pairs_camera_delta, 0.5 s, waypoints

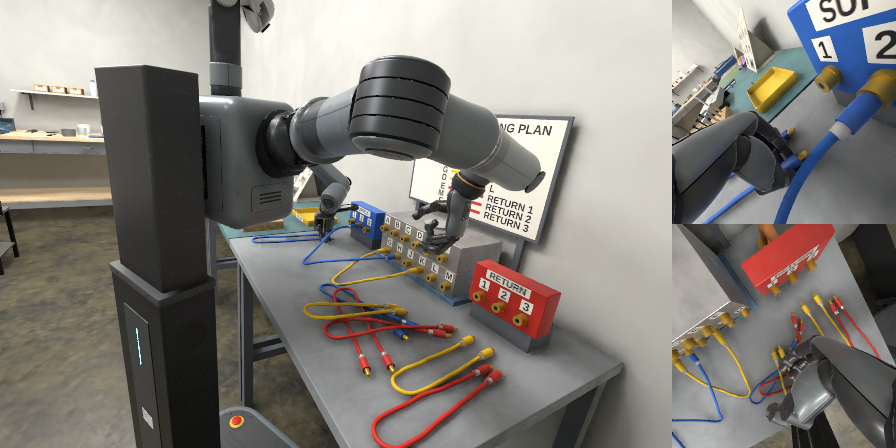R 199 13 751, -66 24 71, 28 96 -6, 48, tips 17 14 123, 26 79 124, 6 79 125, -13 40 67. L -42 52 1291, -8 94 34, 30 35 -89, 13, tips 16 -29 124, 25 -60 125, 6 -59 125, -13 -40 67. Base. Camera 1279, 8 -95 -30

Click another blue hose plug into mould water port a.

R: position x=+0 y=+0 z=+2 rotation rx=-0.1 ry=+0.0 rz=+0.0 grip=+1 thumb thumb_x=+0 thumb_y=+0 thumb_z=+0 index index_x=+0 index_y=+0 index_z=+0 ring ring_x=+0 ring_y=+0 ring_z=+0 | L: position x=-3 y=+5 z=+4 rotation rx=+0.3 ry=-0.2 rz=+0.5 grip=-13 thumb thumb_x=+5 thumb_y=-36 thumb_z=-16 index index_x=-1 index_y=+18 index_z=-7 middle middle_x=+0 middle_y=+15 middle_z=-8 ring ring_x=+0 ring_y=+0 ring_z=-3 | base forward=+0 left=+0 turn_left=+0.0
